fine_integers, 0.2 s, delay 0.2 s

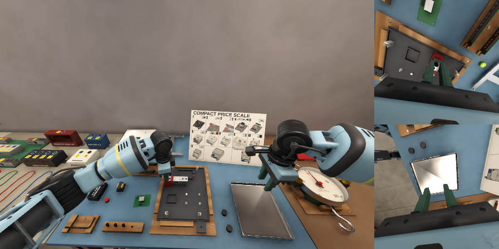R 388 -265 185, 0 1 -100, 100 1 0, 33. L 472 111 81, -1 0 -100, 97 24 -1, 14. Base. Camera 118 3 601, 84 3 -55, 3 -100 0
38849,-26493,18502,-22077,-22324,-130,3329,47226,11059,8077,-19356,-24714,116,1351,0,0,0

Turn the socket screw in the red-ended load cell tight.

38848,-26494,18497,-22077,-22322,-128,3277,47186,11024,8074,-25010,-18942,106,651,5,4,1
